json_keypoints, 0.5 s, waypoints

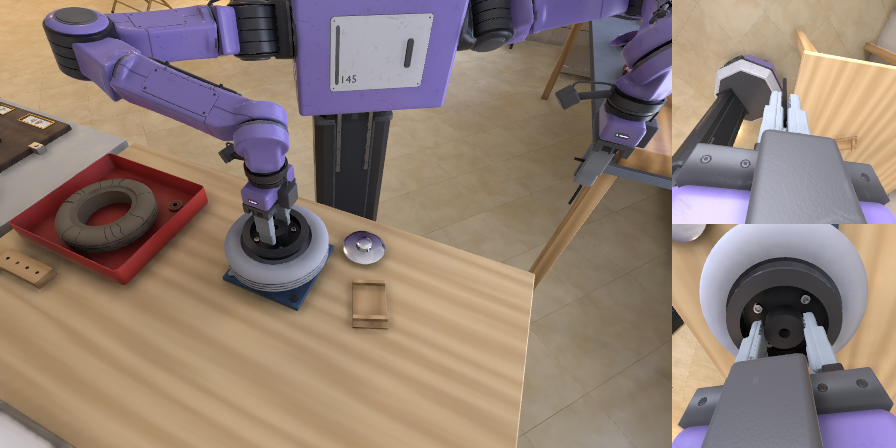R 387 -238 114, 0 0 -100, 84 -54 0, 43. L 441 300 227, 0 0 -100, 83 -56 0, 8. Base. Camera 872 -207 637, -67 12 -73, 15 99 2
{"right": {"points": [387.1, -238.2, 233.6, 360.2, -221.2, 113.7, 413.7, -255.3, 113.6]}, "left": {"points": [441.0, 299.4, 347.0, 452.3, 291.7, 227.0, 429.1, 307.5, 227.1]}, "base": [0.0, 0.0, 0.000]}

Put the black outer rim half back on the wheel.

{"right": {"points": [386.2, -238.3, 223.8, 363.7, -223.9, 103.8, 408.8, -252.6, 103.8]}, "left": {"points": [440.8, 299.4, 347.1, 448.8, 294.1, 227.1, 432.3, 305.3, 227.2]}}
